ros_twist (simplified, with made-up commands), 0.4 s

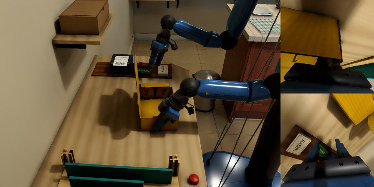R 519 -265 109, 29 9 -95, 70 66 28, 53. L 586 122 28, 55 -4 -84, 11 99 2, 14. Base. Camera 771 907 755, -12 -81 -57, -99 15 0

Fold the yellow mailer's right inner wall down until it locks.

right_twist: {linear: {x: 0.047, y: 0.060, z: 0.001}, angular: {x: -0.04, y: -0.23, z: 0.69}}
right_gripper: {position: 0.047}
left_twist: {linear: {x: 0.000, y: 0.000, z: 0.000}, angular: {x: 0.00, y: 0.00, z: 0.00}}
left_gripper: {position: 0.012}
cmd_vel: {linear: {x: 0.000, y: 0.000}, angular: {z: 0.000}}
